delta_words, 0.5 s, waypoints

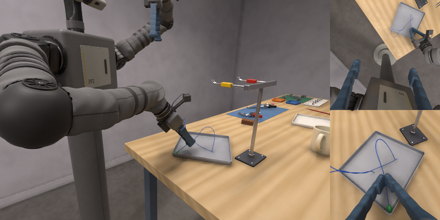R 98 300 619, 58 76 28, 43 0 -90, 0. L -40 -95 817, 0 100 0, -10 0 -99, 124. Camera 348, 0 27 96, 100 0 0

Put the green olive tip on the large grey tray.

R near 1 tipaway 0 open 79 L right 0
